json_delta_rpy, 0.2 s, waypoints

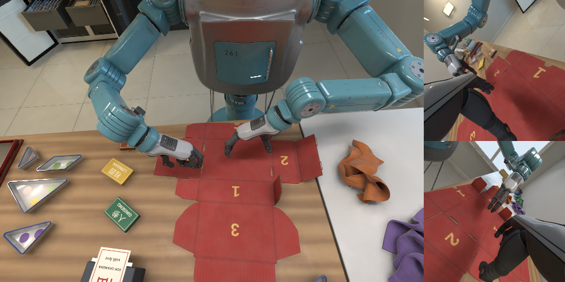R 552 -153 81, 9 4 -100, 1 100 4, 40, tips 15 8 120, 16 83 119, 6 44 75. L 487 27 76, 16 1 -99, -9 100 -1, 96, tips 15 12 123, 21 -106 124, 4 -106 125. Base. Camera 808 -10 633, -52 -11 -84, -10 99 -7

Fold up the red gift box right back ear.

{"right": {"position": {"x": 14.0, "y": -6.0, "z": -7.0}, "rotation": {"roll": 0.7, "pitch": 1.9, "yaw": 1.0}, "grip": 0.29, "thumb": {"thumb_x": 1.0, "thumb_y": 9.0, "thumb_z": -14.0}, "index": {"index_x": 1.0, "index_y": -8.0, "index_z": -11.0}, "middle": {"middle_x": 0.0, "middle_y": 0.0, "middle_z": -0.1}}, "left": {"position": {"x": -2.2, "y": -5.8, "z": -40.0}, "rotation": {"roll": 0.1, "pitch": -0.9, "yaw": 0.2}, "thumb": {"thumb_x": -0.1, "thumb_y": -0.8, "thumb_z": 0.2}, "middle": {"middle_x": -0.2, "middle_y": 0.4, "middle_z": -0.7}}}
